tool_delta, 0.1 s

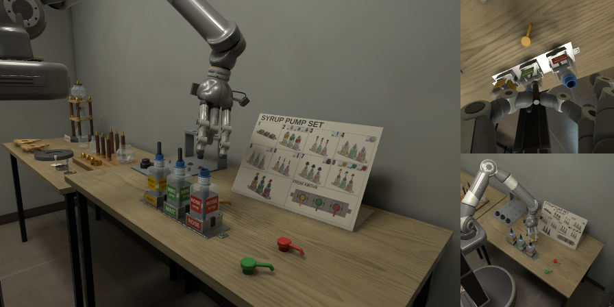R -68 173 834, -20 97 -10, 31 -4 -95, 7, tips 0 -18 157, 30 96 176, 0 12 159, -30 98 175. Base. Camera 381, 1 23 97, 100 -3 0

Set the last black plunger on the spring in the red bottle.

R495550493500498500493t500505498i500500499m500492496r500500500 B500500500
